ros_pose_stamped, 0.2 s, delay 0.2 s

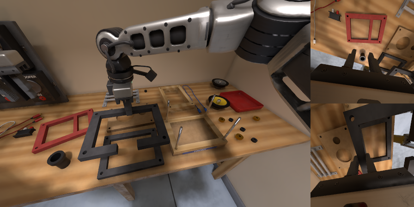R 399 95 1046, 0 1 -100, -98 -20 0, 22. L 388 413 1116, 0 0 -100, 34 -94 0, 37. Base. Head 0 40. Camera 125 0 1304, 77 0 -64, 0 -100 0
right_pose: {position: {x: 0.3985, y: 0.0947, z: 1.0464}, orientation: {x: -0.774, y: 0.633, z: 0.001, w: 0.003}}
right_gripper: {position: 0.0215}
left_pose: {position: {x: 0.3883, y: 0.4134, z: 1.1155}, orientation: {x: -0.985, y: -0.170, z: -0.001, w: 0.000}}
left_gripper: {position: 0.0366}
base: {forward: 0.0000, left: 0.0000, turn_left: 0.000}
head: {pan: -0.002, tilt: 0.700}

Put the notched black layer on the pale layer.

right_pose: {position: {x: 0.4161, y: 0.0086, z: 1.0972}, orientation: {x: -0.774, y: 0.633, z: 0.003, w: 0.002}}
right_gripper: {position: 0.0000}
left_pose: {position: {x: 0.3884, y: 0.4130, z: 1.1157}, orientation: {x: -0.985, y: -0.170, z: -0.001, w: 0.000}}
